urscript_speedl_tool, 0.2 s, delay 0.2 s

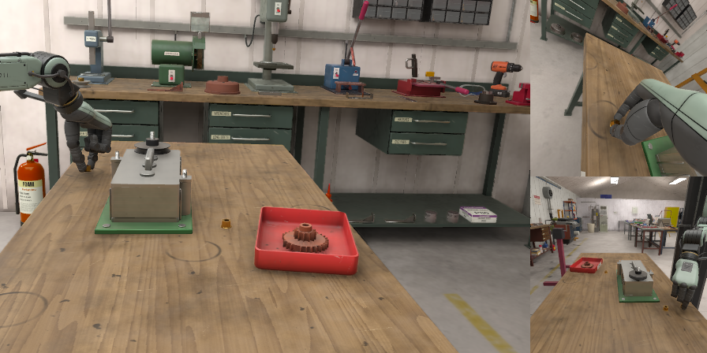R -415 336 1264, 0 100 0, 43 0 90, 1, tips 19 42 148, 21 72 150, 8 53 82, -13 49 73. Base. Camera 364, 1 26 96, 100 -6 0

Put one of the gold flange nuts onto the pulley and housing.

speedl(in_tool([0.000, -0.001, -0.017, 0.00, 0.00, 0.00]), a=5)
rq_move(255)
set_thumb([0.000, 0.000, 0.000])
set_index([0.000, 0.000, 0.000])
set_middle([0.000, 0.000, -0.006])
set_ring([0.000, 0.003, -0.008])
set_base([0.000, 0.000, 0.00])
